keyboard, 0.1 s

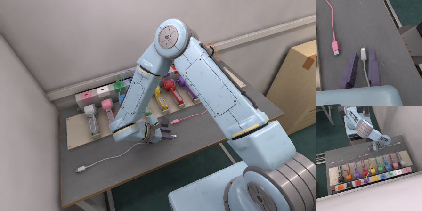R 0 602 386, 80 58 17, 21 0 -98, 22. Base. Camera 640, -6 73 68, 100 8 0

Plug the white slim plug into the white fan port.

> d1 f6 w2 e1
